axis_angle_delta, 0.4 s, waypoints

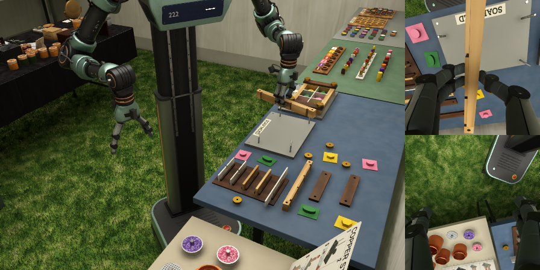R 267 -309 193, 0 0 -100, -38 92 0, 126, tips 0 -75 146, 12 74 147, -12 74 147. L 270 313 192, 0 0 -100, -35 94 0, 14, tips 0 15 144, 12 -16 146, -12 -16 146. Base. Camera 1320 -484 881, -77 32 -55, 41 91 -4

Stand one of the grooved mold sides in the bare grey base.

right position: 0.2 -0.1 -0.1; index: 0.0 0.0 0.0; middle: 0.0 0.0 0.0
left position: 1.2 2.6 -2.7; rotation: -0.03 0.00 -1.00 27.1; gripper: 0.0; thumb: 0.0 -2.5 -1.3; index: 0.0 2.2 -1.0; middle: 0.0 2.2 -1.0
